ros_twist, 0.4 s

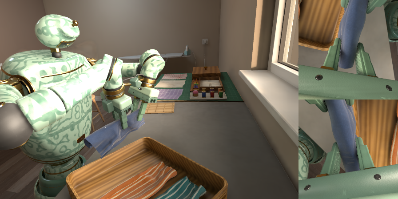R 446 -109 159, -7 23 -97, 88 -45 -17, 27. L 479 -43 161, -31 -23 -92, -88 45 18, 26. Base. Camera 753 -664 454, -31 89 -33, 95 30 -8

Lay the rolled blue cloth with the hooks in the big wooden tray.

right_twist: {linear: {x: 0.012, y: -0.076, z: -0.016}, angular: {x: 0.01, y: 0.01, z: -0.14}}
right_gripper: {position: 0.024}
left_twist: {linear: {x: 0.022, y: -0.078, z: -0.017}, angular: {x: -0.01, y: 0.02, z: -0.14}}
left_gripper: {position: 0.023}
cmd_vel: {linear: {x: 0.000, y: 0.000}, angular: {z: 0.000}}
